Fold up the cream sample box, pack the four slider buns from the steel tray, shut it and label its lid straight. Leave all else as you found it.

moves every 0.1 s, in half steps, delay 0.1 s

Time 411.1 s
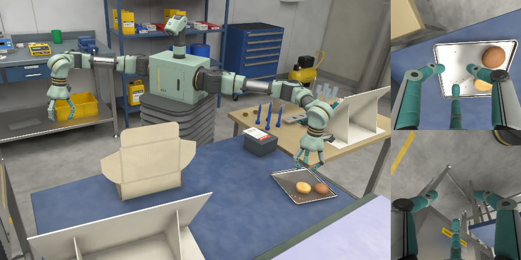C529 R349662564488598483580500441079t500452646i541524646m459524646e345617642 L623679509500600500570500429049t500532647i528484646m472484646e616624579

hold
hold
hold
hold
hold
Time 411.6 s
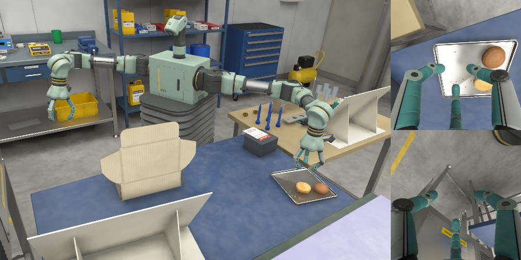C529 R349662564488598483580500441079t500452646i541524646m459524646e345617642 L623679509500600500570500429049t500532647i528484646m472484646e616624579

hold
hold
hold
hold
hold
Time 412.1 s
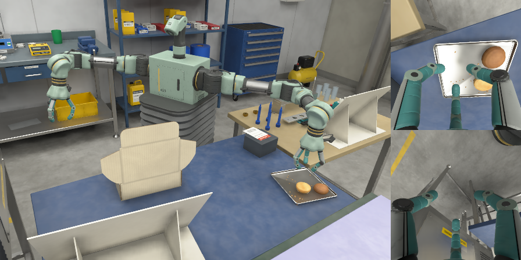C529 R349662564488598483580500441079t500452646i541524646m459524646e345617642 L623679509500600500570500429049t500532647i528484646m472484646e616624579

hold
L508496482500496500500t500505500i504498500m496498500
L516496461500492500500t500509500i507496500m493496500
L522496442500488500500m493496500
L526496437498486499500i505497500
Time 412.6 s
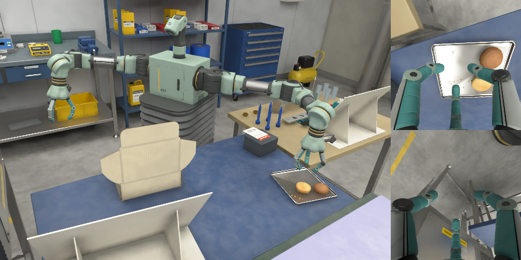C529 R349662564488598483580500441079t500452646i541524646m459524646e345617642 L625679506500600500572501431059t500538647i532481646m468481646e614624574

L527494435498484499500
L526494437498484499500
L526494437500484500500
L523494440500484500500
L516496457
